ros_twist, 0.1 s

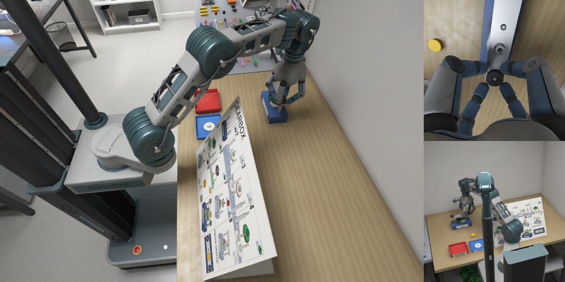R 657 138 977, -1 0 -100, 81 -59 0, 35, tips 0 -27 157, 27 0 157, 0 26 157, -27 0 157. Base. Camera 372 -467 1553, 1 61 -80, 99 -9 -5

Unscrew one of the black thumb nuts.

twist: {linear: {x: 0.000, y: 0.000, z: 0.000}, angular: {x: -0.02, y: -0.04, z: -2.07}}
gripper: {position: 0.035}
thumb: {thumb_x: 0.000, thumb_y: 0.000, thumb_z: 0.000}
index: {index_x: 0.000, index_y: 0.000, index_z: 0.000}
middle: {middle_x: 0.000, middle_y: 0.000, middle_z: 0.000}
ring: {ring_x: 0.000, ring_y: 0.000, ring_z: 0.000}
cmd_vel: {linear: {x: 0.000, y: 0.000}, angular: {z: 0.00}}
